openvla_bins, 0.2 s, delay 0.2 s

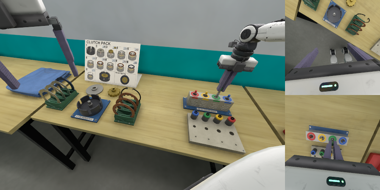R 409 -33 594, 0 75 66, 97 15 -17, 9. L -258 -49 306, 0 75 67, 91 -28 32, 128. Base. Camera 516, 0 -75 -66

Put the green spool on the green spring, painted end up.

128 137 136 128 128 128 10 128 128 128 128 128 128 255 128 128 128
